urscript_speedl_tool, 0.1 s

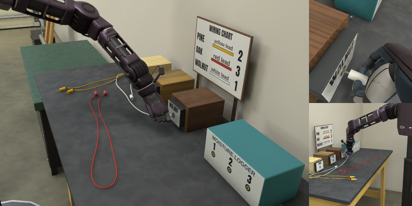R 51 551 928, 31 89 33, 39 20 -90, 4, tips 15 27 90, 15 48 91, 6 38 53, -9 36 47, -18 35 42. Base. Camera 586, 1 46 89, 100 -2 0

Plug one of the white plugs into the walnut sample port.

speedl(in_tool([0.000, 0.000, 0.000, 0.00, 0.00, 0.00]), a=5)
rq_move(254)
set_thumb([-0.010, 0.020, 0.000])
set_index([0.009, -0.017, -0.008])
set_middle([0.000, 0.000, 0.000])
set_ring([0.000, 0.000, 0.000])
set_little([0.000, 0.000, 0.000])
set_base([0.000, 0.000, 0.00])
